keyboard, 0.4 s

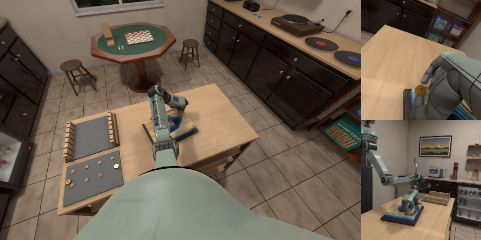R -11 731 654, 2 97 24, 100 -4 7, 17, tips 22 31 129, 23 81 131, 8 53 87, -13 48 79. Base. Camera 796, 0 80 59, 100 0 0

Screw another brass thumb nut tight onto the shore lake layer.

> s1 k4 q31 l1 x1 middle 1 0 1
